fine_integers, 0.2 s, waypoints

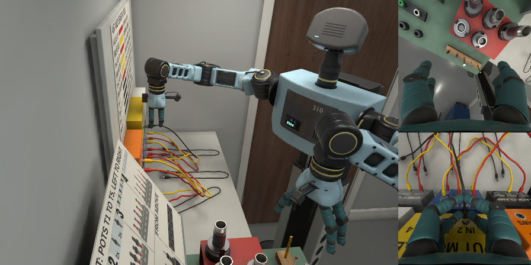R 453 -417 1096, 4 -2 -100, 47 88 0, 0, tips 19 -8 129, 19 5 128, -19 12 130, -19 -10 130. L 470 272 1175, 0 0 -100, 0 -100 0, 112, tips 19 66 131, 19 -66 131, -19 -66 131, -19 66 131. Base. Camera 952 484 1646, -54 -68 -49, -80 60 5
45344,-41676,109621,7458,30110,-146,0,1890,-799,12885,1857,502,12825,-1857,1160,13016,-1857,-1027,12985,46968,27173,117528,31396,5,-6,11170,1856,6611,13104,1857,-6614,13101,-1857,-6613,13101,-1857,6614,13101,0,0,0

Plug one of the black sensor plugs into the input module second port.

46312,-42255,109391,7513,30058,-164,0,1890,-499,12785,1857,2,12625,-1857,160,12616,-1857,-127,12585,47102,27096,117488,31417,4,-37,11170,1856,6612,13103,1857,-6614,13101,-1857,-6613,13101,-1857,6616,13100,13,-5,1
